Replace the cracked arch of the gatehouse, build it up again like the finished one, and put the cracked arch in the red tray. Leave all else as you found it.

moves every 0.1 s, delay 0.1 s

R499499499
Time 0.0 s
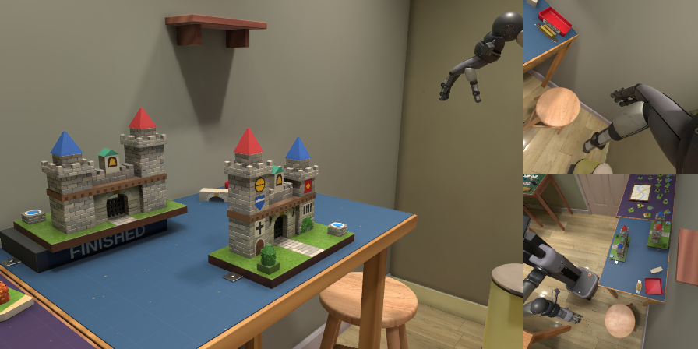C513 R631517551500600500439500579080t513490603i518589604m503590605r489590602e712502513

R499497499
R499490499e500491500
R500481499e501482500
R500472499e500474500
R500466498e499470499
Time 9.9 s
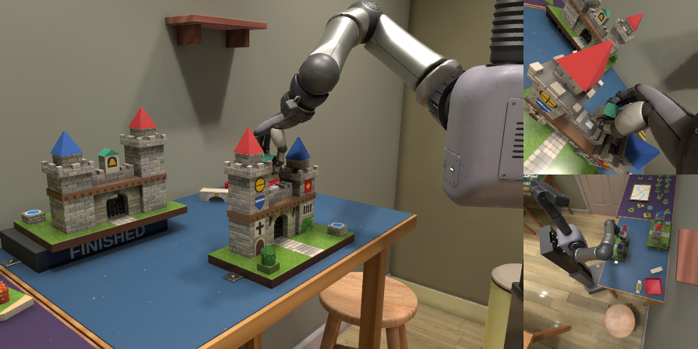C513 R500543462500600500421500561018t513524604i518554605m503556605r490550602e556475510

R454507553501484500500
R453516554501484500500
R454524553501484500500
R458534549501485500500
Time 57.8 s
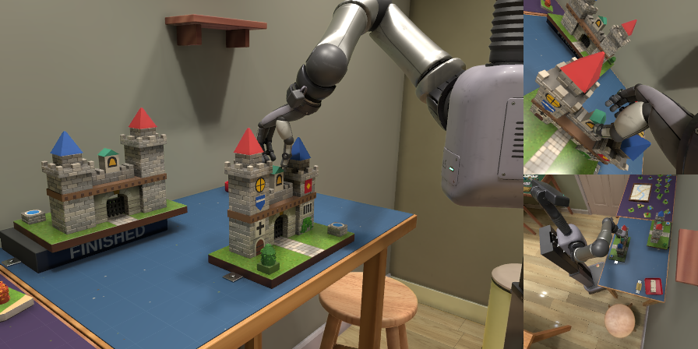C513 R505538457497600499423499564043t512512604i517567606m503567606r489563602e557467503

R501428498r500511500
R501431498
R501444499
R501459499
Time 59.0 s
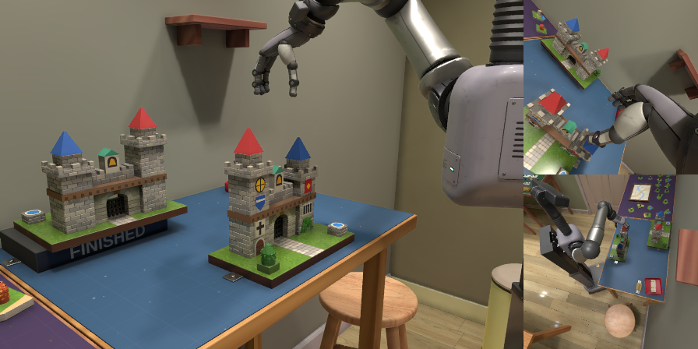C513 R505508456498600499423499564066t512500604i517578606m503578605r489579602e569460504

hold
hold
hold
hold
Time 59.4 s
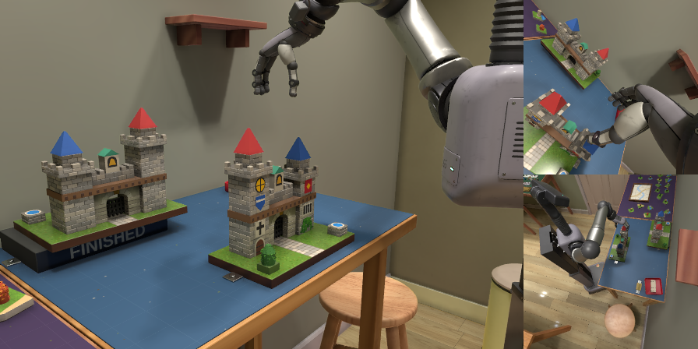C513 R505508456497600499423499564066t512500604i517578606m503578605r489579602e569460504

done
